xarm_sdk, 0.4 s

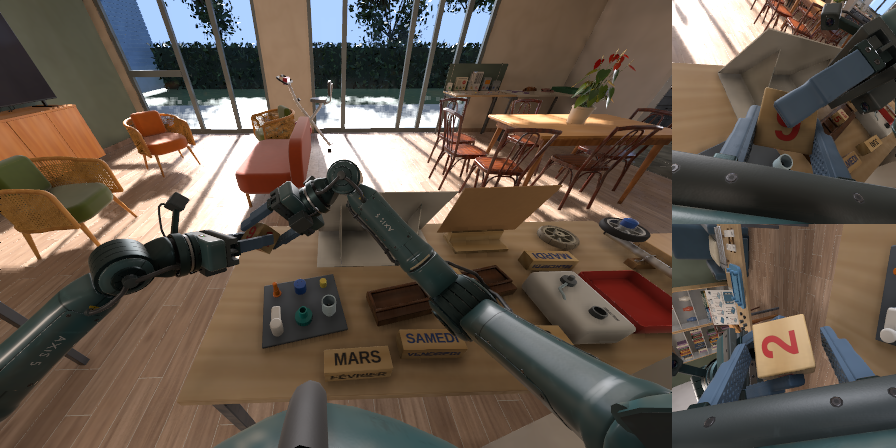R 489 109 281, -6 84 -54, 20 -52 -83, 73. L 483 115 278, 62 -70 -35, -64 -71 29, 47. Base. Camera 116 -8 585, 79 -8 -61, -10 -99 0
right.set_servo_cartesian([489.5, 108.8, 281.5, -123.3, -7.9, 9.2])
right.set_gripper_position(566)
left.set_servo_cartesian([482.8, 114.6, 278.2, 140.4, -63.0, -5.5])
left.set_gripper_position(365)
base.move(0.0, 0.0, 0.0)

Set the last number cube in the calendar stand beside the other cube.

right.set_servo_cartesian([489.5, 111.1, 279.6, -123.3, -8.0, 9.2])
right.set_gripper_position(257)
left.set_servo_cartesian([482.7, 114.5, 278.4, 140.3, -63.0, -5.5])
left.set_gripper_position(291)
base.move(-0.1, 0.1, 0.0)
